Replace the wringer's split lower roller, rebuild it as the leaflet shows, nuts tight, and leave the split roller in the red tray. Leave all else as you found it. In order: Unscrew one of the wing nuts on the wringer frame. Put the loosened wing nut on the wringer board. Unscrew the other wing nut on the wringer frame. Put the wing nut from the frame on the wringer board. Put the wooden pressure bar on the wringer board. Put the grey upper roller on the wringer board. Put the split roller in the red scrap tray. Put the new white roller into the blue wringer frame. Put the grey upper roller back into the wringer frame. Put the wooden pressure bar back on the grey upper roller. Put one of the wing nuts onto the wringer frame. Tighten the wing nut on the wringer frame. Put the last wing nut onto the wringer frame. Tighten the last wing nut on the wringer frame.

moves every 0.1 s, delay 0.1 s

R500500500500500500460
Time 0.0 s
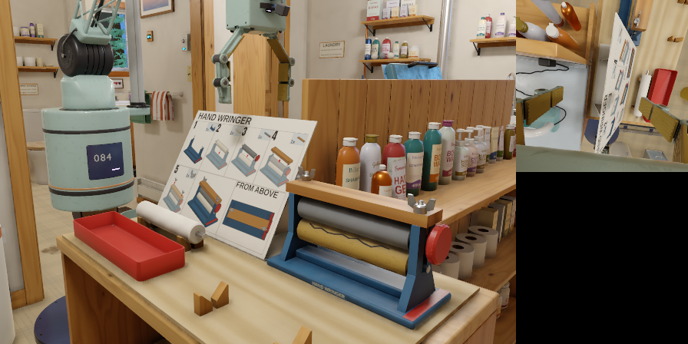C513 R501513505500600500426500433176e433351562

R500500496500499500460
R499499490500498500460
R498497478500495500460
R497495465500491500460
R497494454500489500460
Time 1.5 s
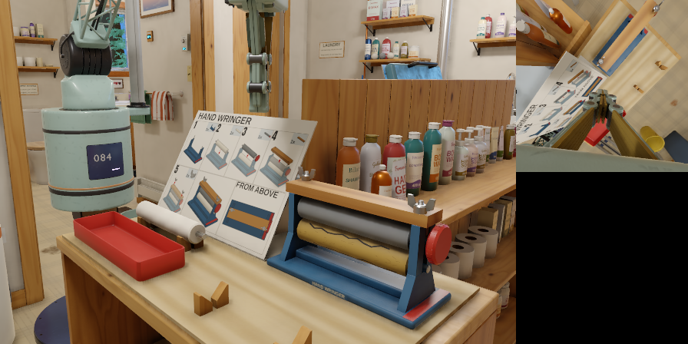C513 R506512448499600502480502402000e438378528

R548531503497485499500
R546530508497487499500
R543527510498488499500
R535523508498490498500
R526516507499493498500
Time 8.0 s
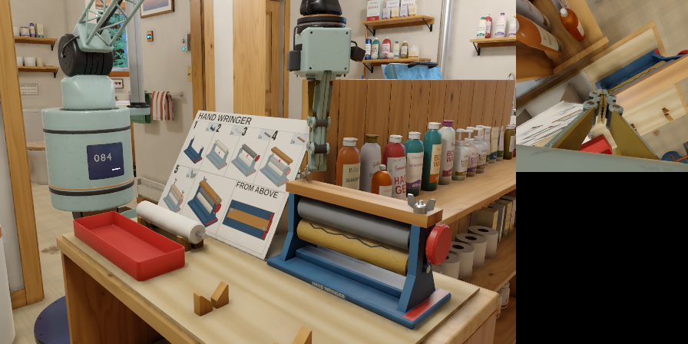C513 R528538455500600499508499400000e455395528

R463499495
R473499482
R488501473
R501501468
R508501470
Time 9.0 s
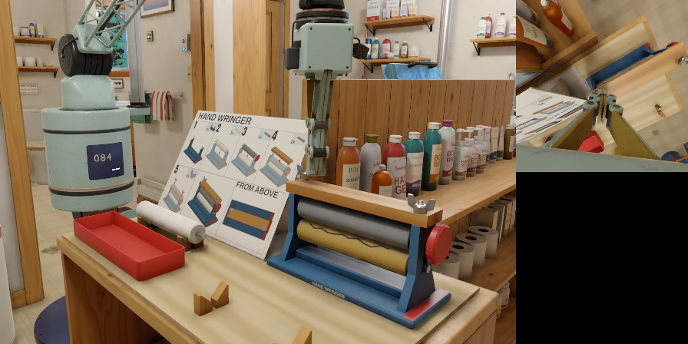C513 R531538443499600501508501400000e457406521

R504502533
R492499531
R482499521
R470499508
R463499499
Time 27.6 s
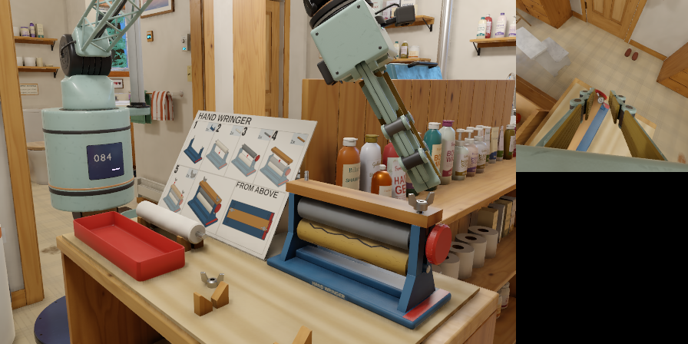C513 R560531398546586479459500409037e451425505

hold
hold
R500501500500498500500
R500501500500496500500
R500502500500493500500
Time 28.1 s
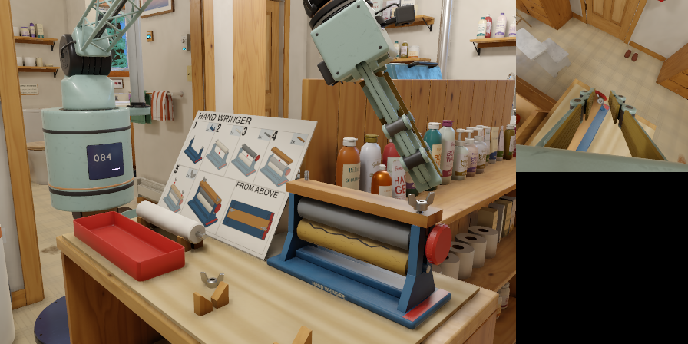C513 R560531398547586480461500408037e451426504

R500503500500489499500
R500504499500486499500
R500506500501485499500
R501508500501487499500
R501510500501491499500
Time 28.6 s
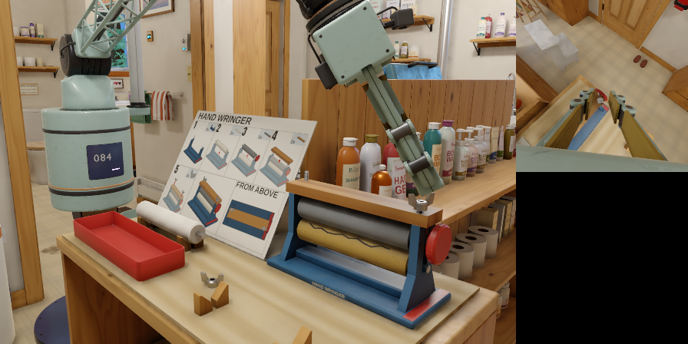C513 R560532398550586488478499402037e449433500

R500512500
R500512500
R500508500
R500504500500500500471
R500502500
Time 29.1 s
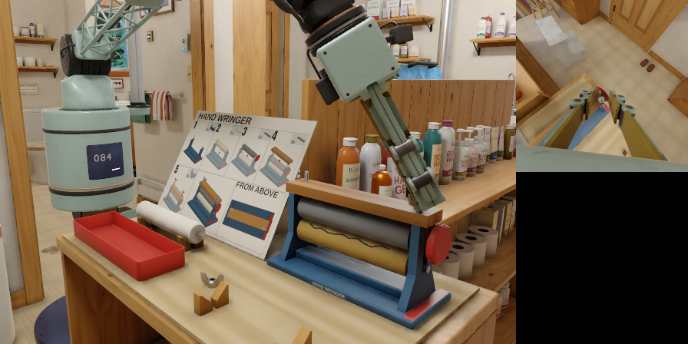C513 R560537398551586493486500401037e449441497

hold
hold
hold
hold
hold
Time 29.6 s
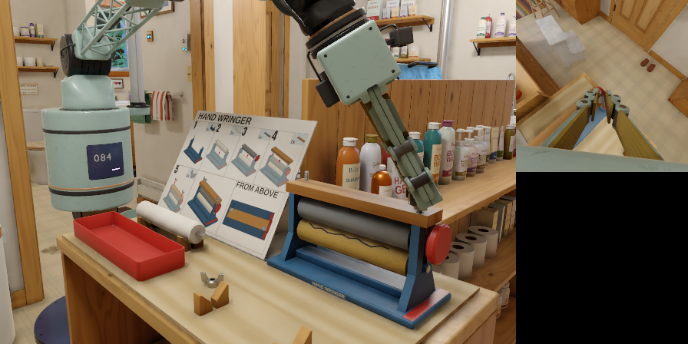C513 R560538398551586493486500401017e449442497

hold
R500494500
R499488499
R492483493
R484487486
R473499478
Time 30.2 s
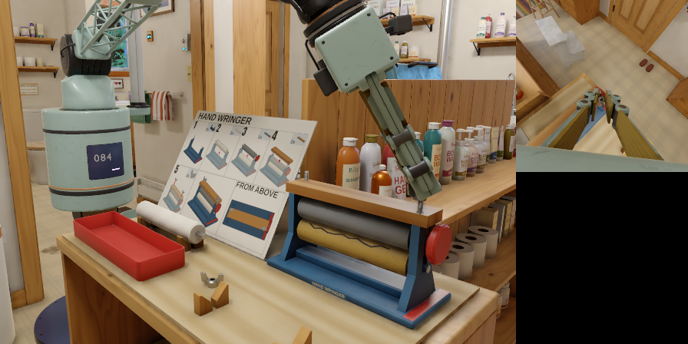C513 R558533396551586493486500401017e449440497

R467515474
R469533475
R475544480
R481551484
R483552486
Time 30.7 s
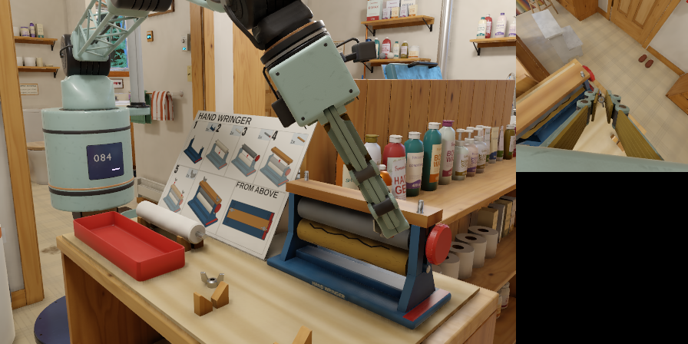C513 R543549384551586494487501401017e440453488

R484551487
R484552488
R487547490
R492540493
R497529497
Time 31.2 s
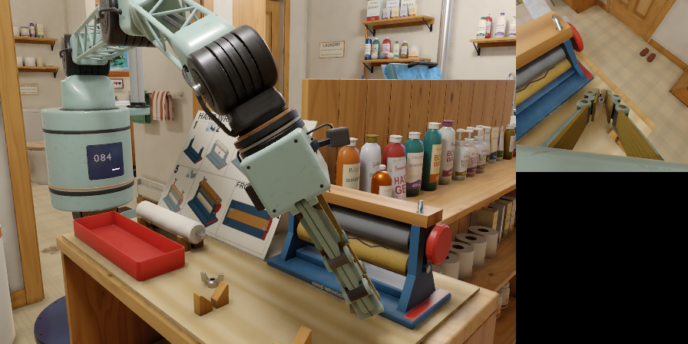C513 R536572379551586494487501401017e437468484

R499519499
R500509500499500500500
R500505500499500500518
hold
hold
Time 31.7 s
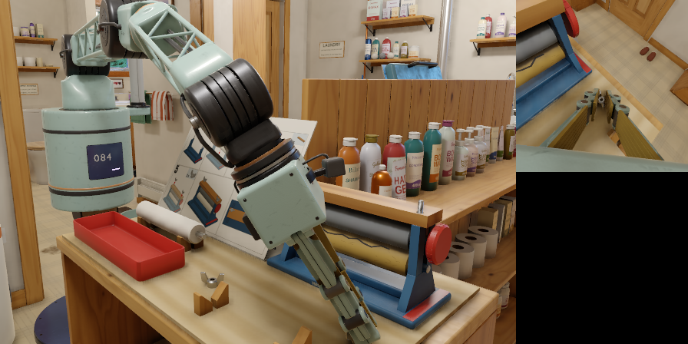C513 R535579379551585493486500401022e436474484

hold
hold
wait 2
R497495501
R494488502
R489477504501501501500
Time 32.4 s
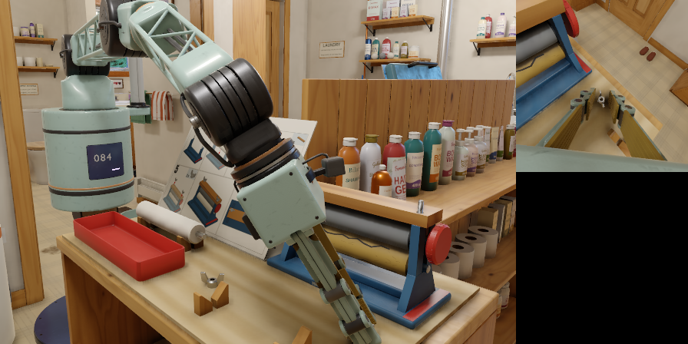C513 R535578379551585493486500401035e436469484

R487468508501503503537
R489462515503507506500
R493457522504512509500
R496457526506514511500
R497455528506515512500
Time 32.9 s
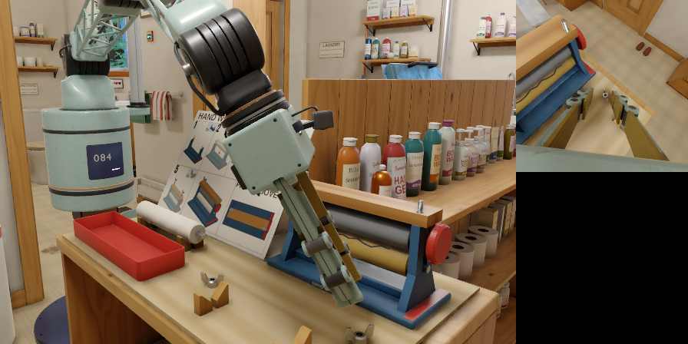C513 R530561386545589489473502404061e437438490

R498457528506515512500
R501461529506514512500
R504469530506514513500
R508474533507515513500
R514482538506515512500
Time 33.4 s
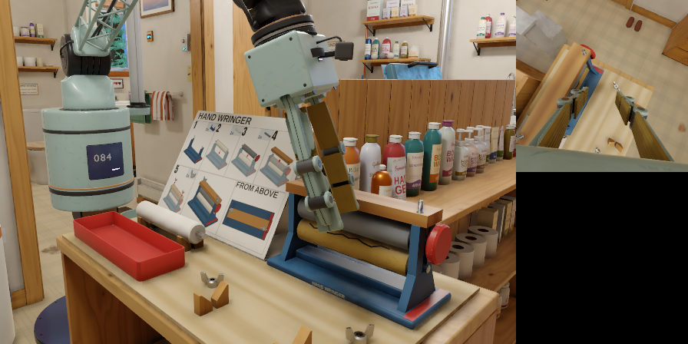C513 R530541401526596489449504414072e445421502

R519487541506515512500
R522494540505513511500
R521500535505511510500
R516502526504508507500
R511502517503506505500
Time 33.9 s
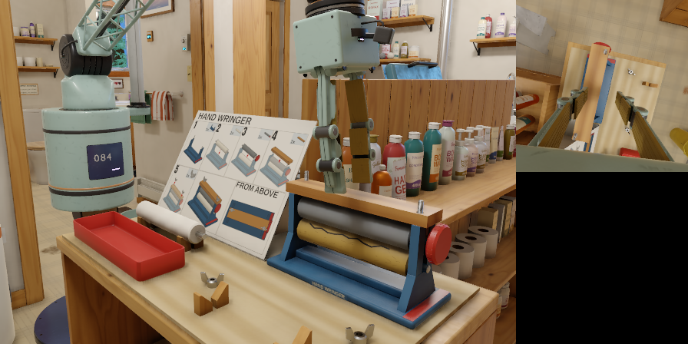C513 R540536420509599493430501429072e458423512

R506501510502504503500
R504501506
hold
hold
hold
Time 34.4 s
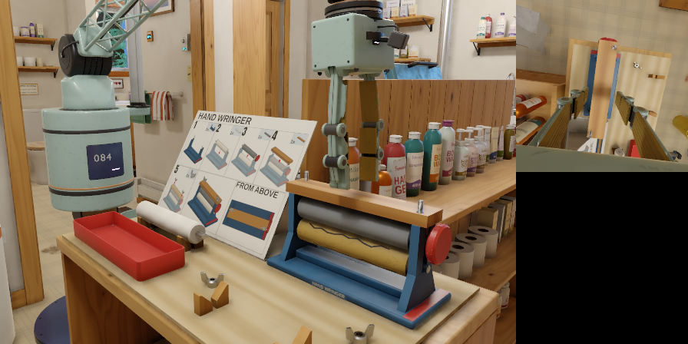C513 R542537424505600494426500432072e460425513

R501505499
R501511499
R501519499
R501522499
R501520499
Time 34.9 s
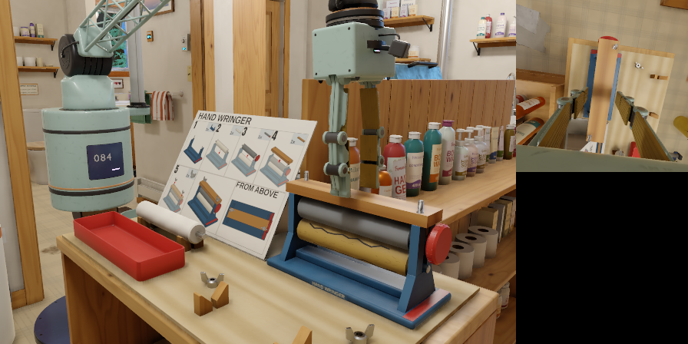C513 R543541423505600495426500432072e461428512

R500515500
R500507500
R500503500500500500464
hold
R500501500
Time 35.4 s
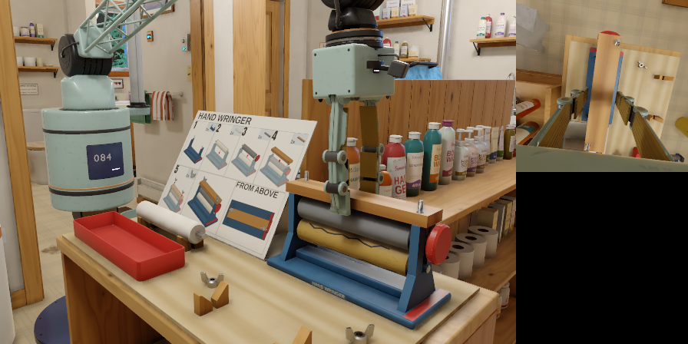C513 R543548423505600495426500432072e462432511

hold
R500501500
hold
hold
hold
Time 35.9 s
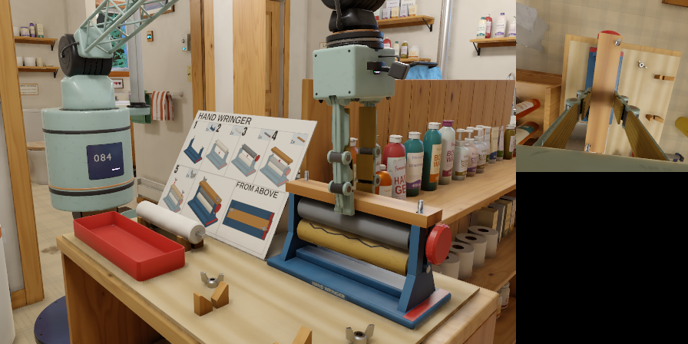C513 R543548423504600495426500432048e462432511

hold
R500494500
R500485500
R500469500
R497459498
R484463492
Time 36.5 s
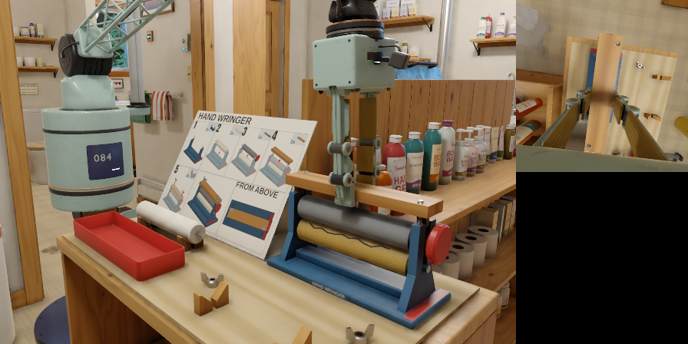C513 R543540423505600495426500432048e460427512

R469479483
R458500479
R455517479
R461533485
R468544491
